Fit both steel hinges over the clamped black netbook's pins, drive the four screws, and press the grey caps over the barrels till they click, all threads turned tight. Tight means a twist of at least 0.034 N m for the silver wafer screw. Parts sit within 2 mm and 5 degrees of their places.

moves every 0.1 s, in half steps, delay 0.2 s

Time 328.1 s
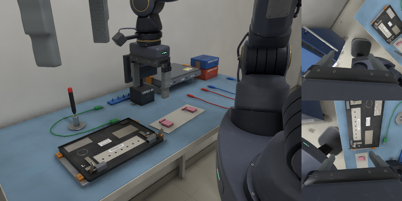C524 R498561404500600501433499574110e562467374 L480513316500600500521500598110e551461285

hold
hold
hold
hold
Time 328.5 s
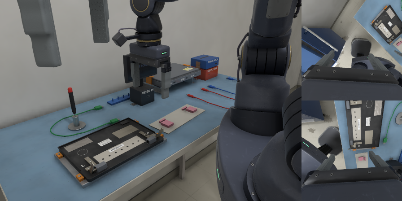C524 R498561404500600501433499574110e562467374 L480513316500600500521500598110e551461285

done
